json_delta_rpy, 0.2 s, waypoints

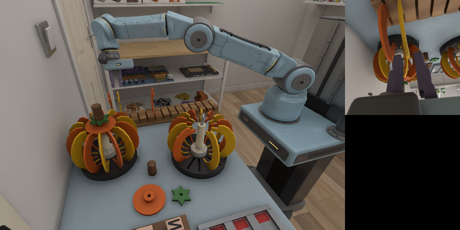R 731 -155 1016, 1 38 -92, -100 0 -1, 16. Camera 705 519 1311, -24 -79 -56, -96 28 1

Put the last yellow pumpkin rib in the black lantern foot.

{"arm": {"position": {"x": -0.2, "y": 0.2, "z": 0.3}}}
